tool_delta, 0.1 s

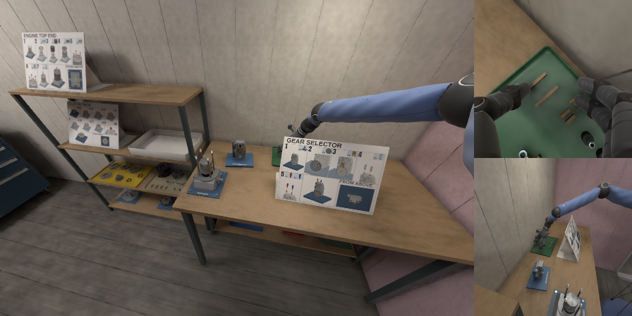R 309 595 852, -30 89 35, 83 7 56, 70, tips 0 -47 175, 15 46 177, -15 45 177. Base. Camera 1453, 0 62 79, 100 0 0

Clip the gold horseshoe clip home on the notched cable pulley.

R507488509502498501499t500500500i500500500m500498501 B500500500
